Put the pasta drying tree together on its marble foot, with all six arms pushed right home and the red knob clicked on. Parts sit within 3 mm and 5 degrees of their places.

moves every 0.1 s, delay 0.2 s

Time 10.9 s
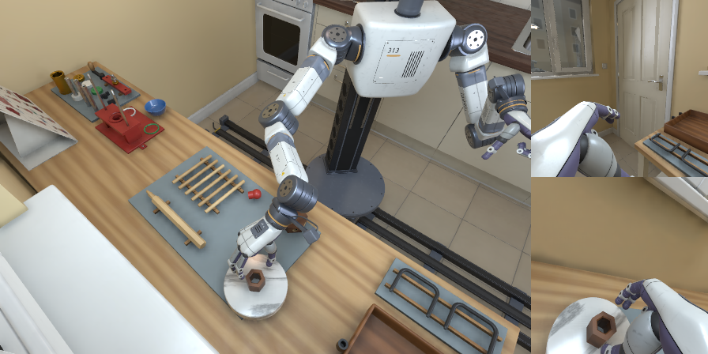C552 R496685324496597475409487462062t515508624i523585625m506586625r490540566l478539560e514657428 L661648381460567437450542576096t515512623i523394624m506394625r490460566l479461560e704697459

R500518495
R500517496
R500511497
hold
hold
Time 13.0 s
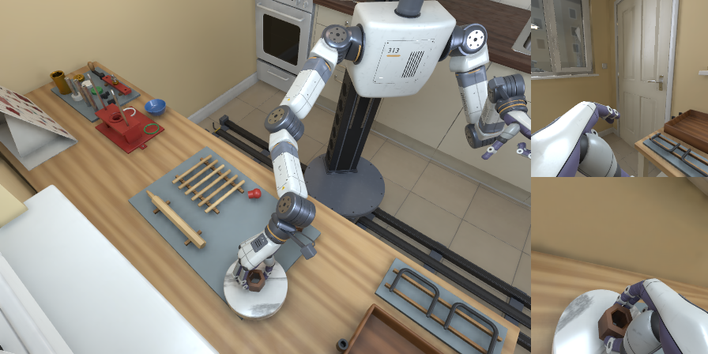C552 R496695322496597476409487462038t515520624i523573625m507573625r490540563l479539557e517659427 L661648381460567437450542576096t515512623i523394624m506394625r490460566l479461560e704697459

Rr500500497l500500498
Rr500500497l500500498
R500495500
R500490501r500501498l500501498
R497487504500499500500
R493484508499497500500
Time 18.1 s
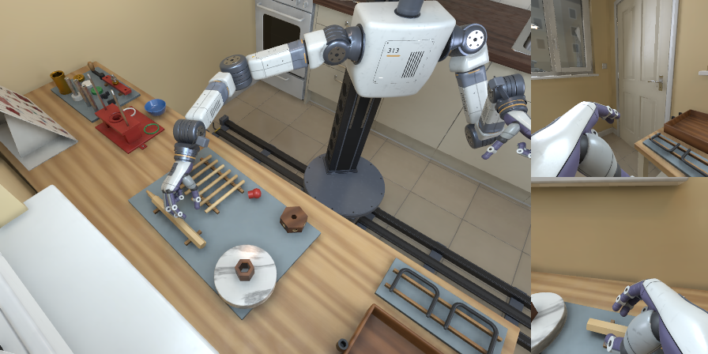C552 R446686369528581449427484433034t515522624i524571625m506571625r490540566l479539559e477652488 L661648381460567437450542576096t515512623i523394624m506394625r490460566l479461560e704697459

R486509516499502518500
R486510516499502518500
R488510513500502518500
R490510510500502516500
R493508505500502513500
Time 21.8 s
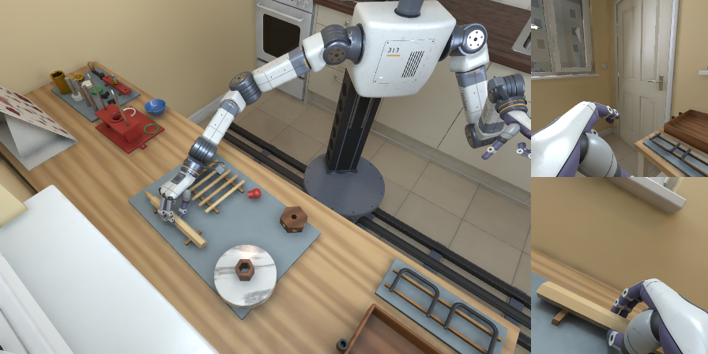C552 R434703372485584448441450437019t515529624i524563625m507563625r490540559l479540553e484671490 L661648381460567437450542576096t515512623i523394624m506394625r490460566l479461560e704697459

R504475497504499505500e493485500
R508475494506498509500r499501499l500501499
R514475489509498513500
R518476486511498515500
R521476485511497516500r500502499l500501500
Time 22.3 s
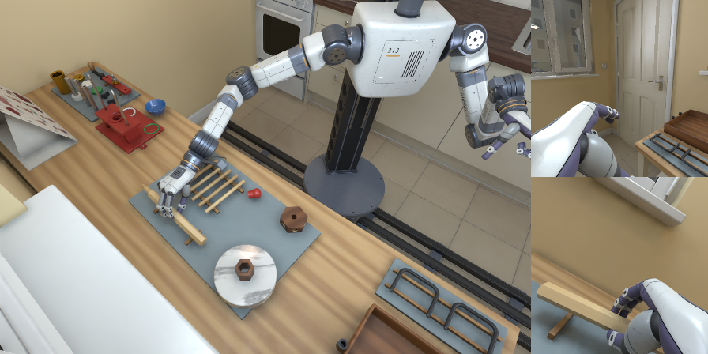C552 R435694371480585452445449434019t515529624i524563625m507563625r490541557l479541552e481665490 L661648381460567437450542576096t515512623i523394624m506394625r490460566l479461560e704697459

R522477484511497516500
R522478484511498516500
R522478484511498516500
R523478483511498516500
R524479482511498515500
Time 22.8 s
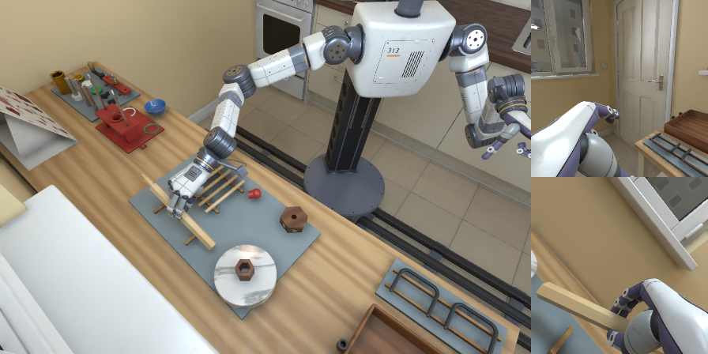C552 R445682363457584468462451422019t515529624i524563625m507563625r490543556l478542551e480659481 L661648381460567437450542576096t515512623i523394624m506394625r490460566l479461560e704697459

R525479482511497515500
R525479482511497516500
R526479481511498516500
R527480480511498516500
R528480479511498516500
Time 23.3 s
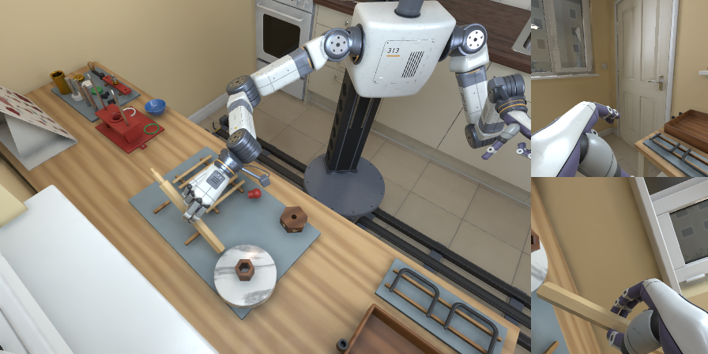C552 R456670355435574482479460411019t515529624i524563625m507563625r490543556l478542551e485660466 L661648381460567437450542576096t515512623i523394624m506394625r490460566l479461560e704697459

R529480479511498516500t503519494m499491496
R530481478511498516500
R531482477511498516500
R533484475512498516500
R534486474512499515500
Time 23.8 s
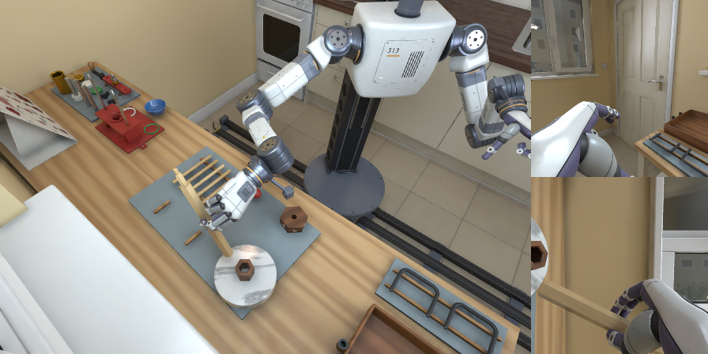C552 R470659344417555493492475404019t516529624i524563625m506563625r490543556l478542551e495661448 L661648381460567437450542576096t515512623i523394624m506394625r490460566l479461560e704697459

R534492474511499514500
R531498476510498513500
R523506482508498511500
R514510489506499508500
R506508495
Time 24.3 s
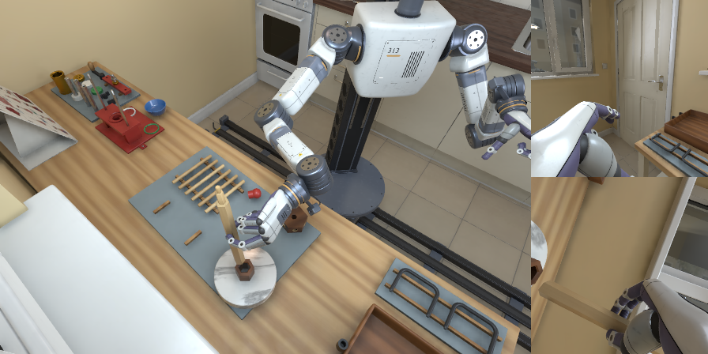C552 R488652330404529500499496400019t516529624i524563625m506563625r490543556l478542551e512658429 L661648381460567437450542576096t515512623i523394624m506394625r490460566l479461560e704697459

hold
hold
hold
R501504500500499500500
R501509500500498499500
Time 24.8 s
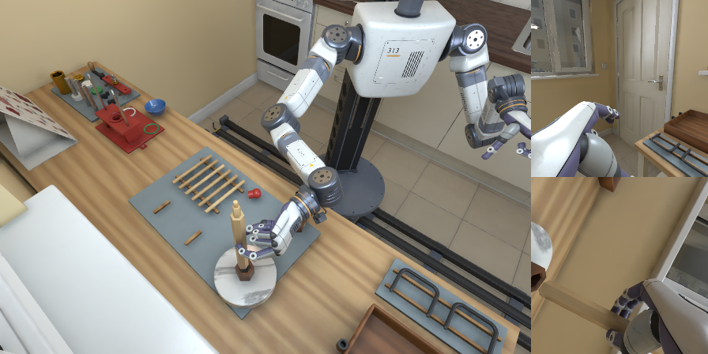C552 R490655328403524501499500400019t516529624i524563625m506563625r490543556l478542551e514658428 L661648381460567437450542576096t515512623i523394624m506394625r490460566l479461560e704697459

R501511500
R500510500
R500510500
R500510500
R500510500501500500500
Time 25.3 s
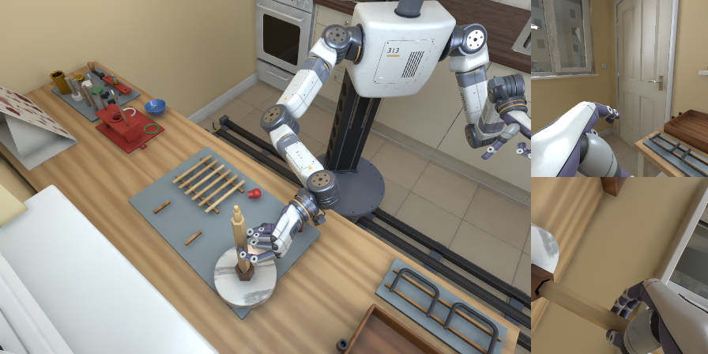C552 R491660328403525499501500400019t516529624i524563625m506563625r490543556l478542551e514661429 L661648381460567437450542576096t515512623i523394624m506394625r490460566l479461560e704697459

R500510500
R501512500
R501513500
R500513500
R500512500
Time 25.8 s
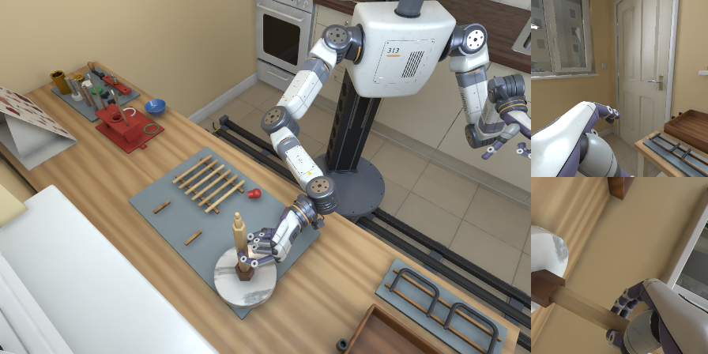C552 R491666328403525499501501400019t516529624i524563625m506563625r490543556l478542551e514663430 L661648381460567437450542576096t515512623i523394624m506394625r490460566l479461560e704697459

R500508500
hold
hold
Rt500510498i499495499m500496499
Rt499500500i500499500m500499500
Rt500498500i500502500m500502500
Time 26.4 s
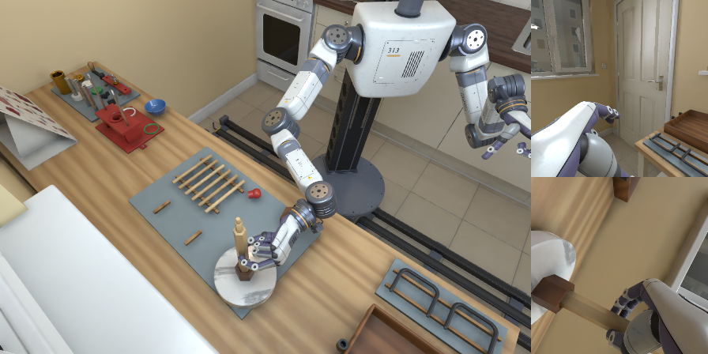C552 R491669328403525499501501400019t516529624i524563625m506563625r490543556l478542551e515664430 L661648381460567437450542576096t515512623i523394624m506394625r490460566l479461560e704697459

Rt500496500i500504500m500504500
Rt501496500i500505500m500505500
Rt500497500i500504500
Rt500499500i500503500m500503500r500499502l500500503
Rr500498506l501498505
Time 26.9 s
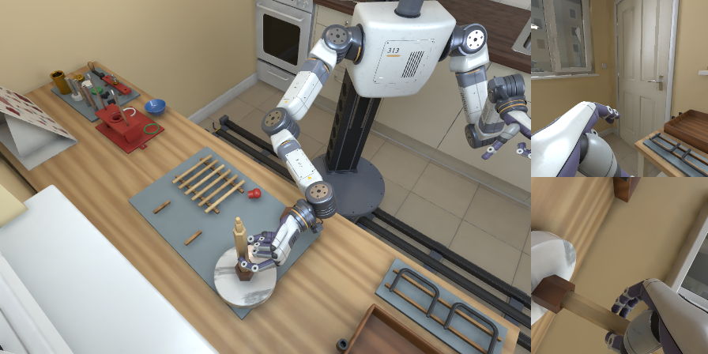C552 R491669328403525499501501400029t516524624i524568625m506568625r490543556l478542551e515664431 L661648381460567437450542576096t515512623i523394624m506394625r490460566l479461560e704697459

R506498501t499500500r500498504l501497506e499497500
R516496501m500501500r500498506l500499503
R525494503r500499505l500500502
R531493507l500500502
R532493516
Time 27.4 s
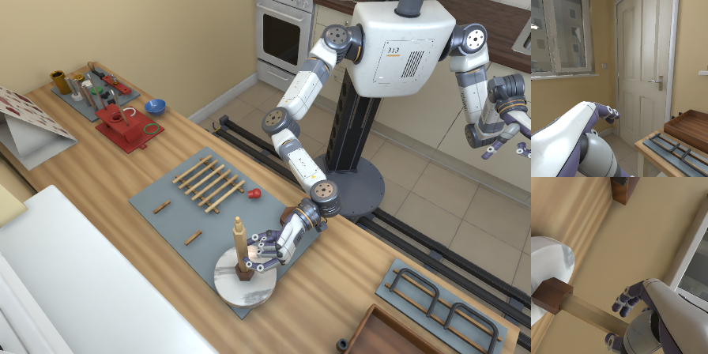C552 R495668328403525499501501400031t515523624i524570625m506570625r490540562l478540557e515663430 L661648381460567437450542576096t515512623i523394624m506394625r490460566l479461560e704697459

R532495525500500500500r500500501
R527497528r500500501l501500501
R521498524
R512499515
R505500506l500499501
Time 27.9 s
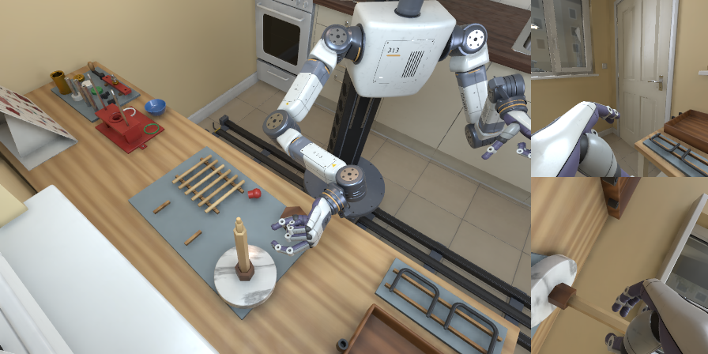C552 R511666338403525498502501400032t515523624i524570625m506570625r490540566l479540559e516667431 L661648381460567437450542576096t515512623i523394624m506394625r490460566l479461560e704697459

hold
R500500500
hold
B500500497
B499499487
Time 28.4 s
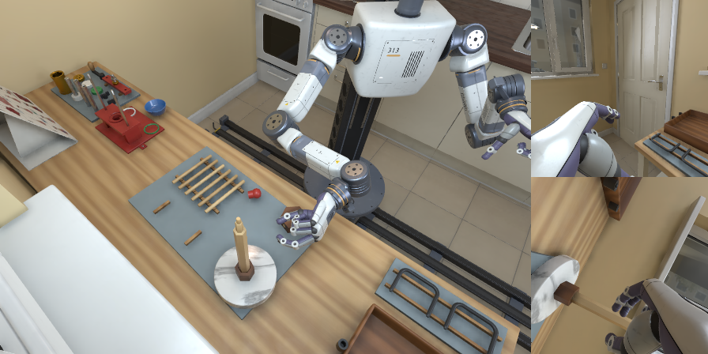C552 R513665341403525499501501400032t515523624i524570625m506570625r490540566l478539560e515668432 L661648381460567437450542576096t515512623i523394624m506394625r490460566l479461560e704697459

B497497473
B495495459
B494494447
B494492438
B494491430
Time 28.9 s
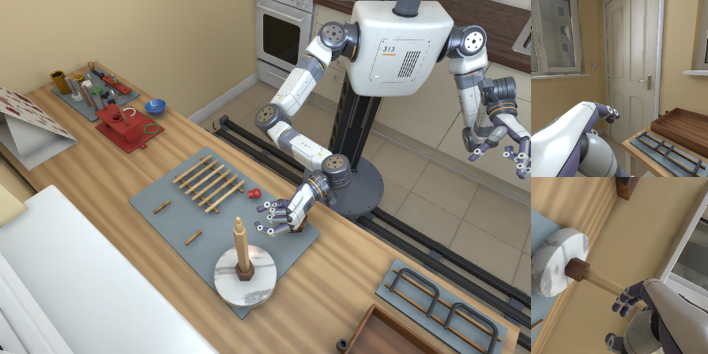C552 R492665355404525510490501400032t515523624i524570625m506570625r490540566l478539560e505668445 L644648378454567442459542581096t515512623i523394624m506394625r490460566l479461560e695697451

B493490425
B494490424
B495490425
B495490429
B496491436
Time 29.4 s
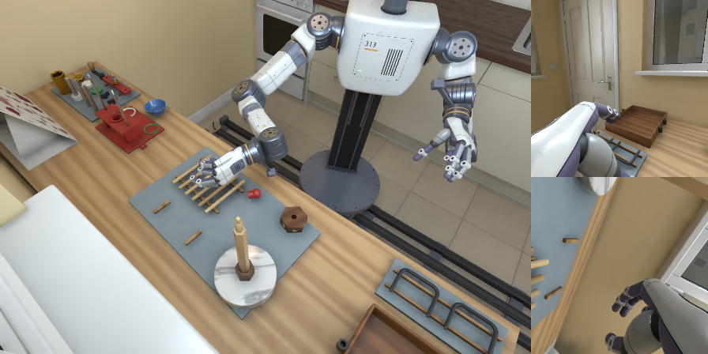C552 R448665397410526535464501407032t515523624i524570625m506570625r490540566l478539560e485668480 L601648379440567456482542589096t515512623i523394624m506394625r490460566l479461560e670697435

B497492446
B498494457
B499495470
B500498484
hold
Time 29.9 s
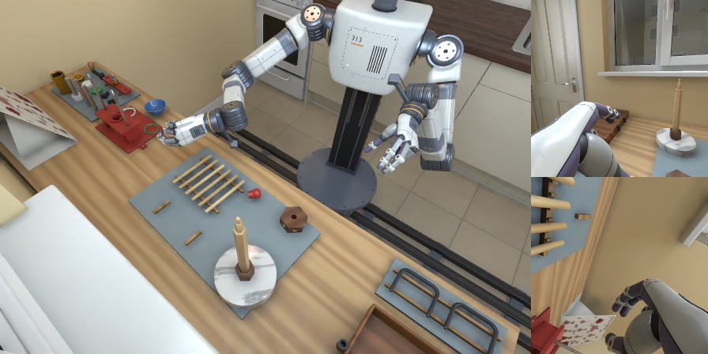C552 R425665431418526551448501415032t515523624i524570625m506570625r490540566l478539560e476668507 L571648385433567468499542591096t515512623i523394624m506394625r490460566l479461560e649697428

hold
hold
hold
hold
hold
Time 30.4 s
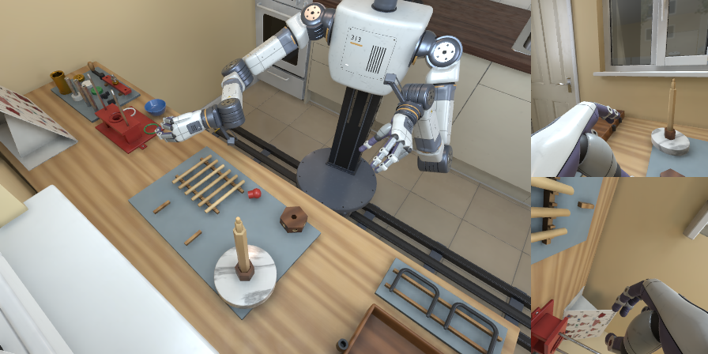C552 R425665432418525551447501415032t515523624i524570625m506570625r490540566l478539560e476668507 L571648385432567468499542591096t515512623i523394624m506394625r490460566l479461560e649697427

hold
R507504496500497498500t500505500i499495500m500496500 L494507497502500499500t500495501i500505501m500505500
R514509492499494495500 L487515494506500498500
R520513490499490491500i500495500m500496500 L479524490510500497500t500496501m500505500
R521514490499487489500t500501500i500499500m500499500 L473530488513499497500
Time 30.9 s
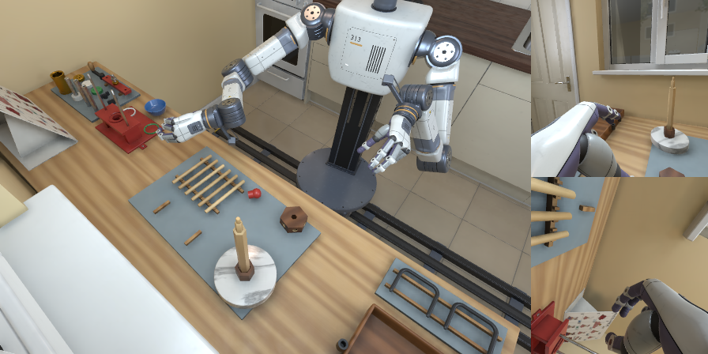C552 R427667430417528548451502413025t515527624i524566625m506567625r490540566l478539560e476669508 L568651384433569471500539592095t515508624i523399625m506398625r490460566l479461560e647697428

R521514490500486488500t501509498i500496499m500496499r500500498l500501498 L469534487514499496500
R519514491500486488500t500504499i500498499m500498499r500500499l500500499 L468536487515499496500
R518514491500485487500t501512497i499493498m500494498r500500498l501501498 L468538487514498497500e480499501
R517513492500485487500t500501500i500499500m500499500r500500501l501500501 L468538488512497498500e490495496
R517511492500485487500t501508498i499496499m500496499r500500499l501500499 L470538488509497499500e494495495
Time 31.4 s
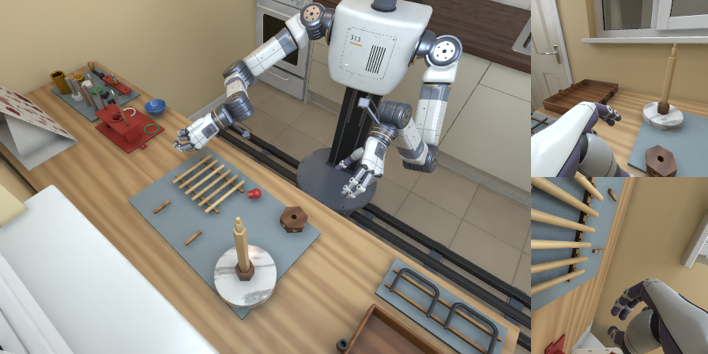C552 R438675424415546526475509404013t516534623i523561624m506563624r490540565l478539559e476672512 L552670378438578488500515599093t515507624i523400625m506400625r490460566l479461560e635697429

R517511492500485487500t499492503i501505502m500502502r500500501l500500501 L471538487508498500500e497494494
R516511492501485487500t499493502r500500501l500500501 L473537489506498501500e495497497
R514510492501486487500t499492502 L476532491504498501500e496497497
R515509492501486487500i500501500 L481526494e498496496
R515509492501486487500 L487518496e499497497
